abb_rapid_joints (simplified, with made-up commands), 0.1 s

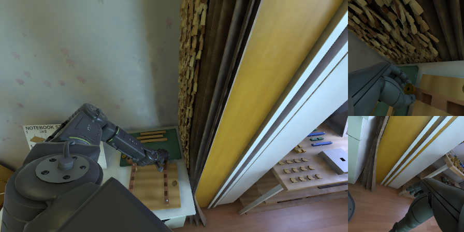R joints -25 38 -33 85 -10 -16 42, 222 -260 734, -9 -3 -100, 95 29 -10, 81, tips 13 -10 103, 18 89 104, 3 90 105, -11 90 102, -24 88 86. L joints 53 59 -119 93 -19 -32 122, 402 316 842, 1 -5 -100, -100 1 -1, 16, tips 13 -24 104, 20 -54 105, 5 -51 104, -9 -36 47, -18 -35 43. Torso joints 924. Base. Head 35 45. Camera 118 49 1597, 58 41 -70, 58 -81 0
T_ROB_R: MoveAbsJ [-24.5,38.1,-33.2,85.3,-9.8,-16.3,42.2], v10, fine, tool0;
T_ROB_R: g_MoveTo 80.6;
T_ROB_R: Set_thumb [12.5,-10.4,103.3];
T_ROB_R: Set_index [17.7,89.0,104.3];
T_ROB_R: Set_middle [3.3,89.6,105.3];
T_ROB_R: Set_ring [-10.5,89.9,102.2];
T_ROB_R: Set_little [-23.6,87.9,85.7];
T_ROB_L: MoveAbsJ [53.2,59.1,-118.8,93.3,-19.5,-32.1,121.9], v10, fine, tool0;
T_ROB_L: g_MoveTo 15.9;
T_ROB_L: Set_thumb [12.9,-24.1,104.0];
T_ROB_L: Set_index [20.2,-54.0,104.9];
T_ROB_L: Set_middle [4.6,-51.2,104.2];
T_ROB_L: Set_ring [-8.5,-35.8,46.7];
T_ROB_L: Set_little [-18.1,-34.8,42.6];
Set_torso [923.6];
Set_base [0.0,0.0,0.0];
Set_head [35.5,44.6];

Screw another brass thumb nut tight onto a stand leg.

T_ROB_R: MoveAbsJ [-24.5,38.1,-33.2,85.4,-9.8,-16.3,42.2], v10, fine, tool0;
T_ROB_L: MoveAbsJ [53.0,60.5,-117.3,88.9,-35.3,-16.9,122.5], v200, fine, tool0;
T_ROB_L: g_MoveTo 0.9;
T_ROB_L: Set_thumb [15.4,-38.5,99.6];
T_ROB_L: Set_index [18.4,-42.7,101.2];
T_ROB_L: Set_middle [4.6,-47.2,102.8];
T_ROB_L: Set_ring [-8.7,-36.0,46.4];
T_ROB_L: Set_little [-17.8,-34.8,42.6];
Set_base [0.0,-0.2,0.0];
Set_head [35.3,44.6];
